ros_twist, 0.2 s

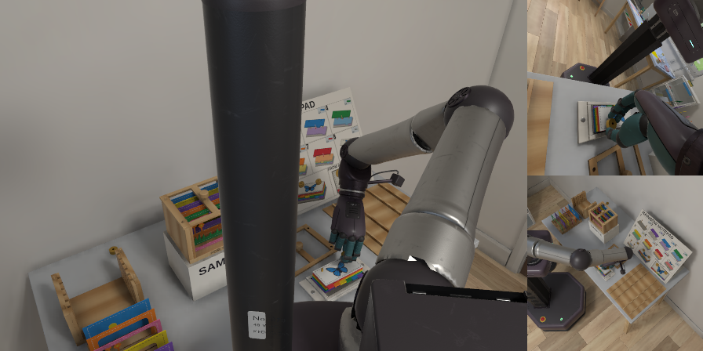R 483 22 59, -1 14 -99, -100 -5 0, 16, tips 15 30 125, 24 60 126, 6 61 125, -10 42 60, -22 40 55. Base. Camera -286 121 811, 81 10 -57, 12 -99 -1

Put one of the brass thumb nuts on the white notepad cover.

twist: {linear: {x: 0.000, y: -0.001, z: -0.009}, angular: {x: 0.00, y: 0.00, z: 0.00}}
gripper: {position: 0.000}
thumb: {thumb_x: 0.000, thumb_y: 0.000, thumb_z: 0.000}
index: {index_x: 0.000, index_y: 0.000, index_z: 0.000}
middle: {middle_x: 0.000, middle_y: 0.000, middle_z: 0.000}
ring: {ring_x: 0.000, ring_y: 0.000, ring_z: 0.000}
little: {little_x: 0.000, little_y: 0.000, little_z: 0.000}
cmd_vel: {linear: {x: 0.000, y: 0.000}, angular: {z: 0.00}}
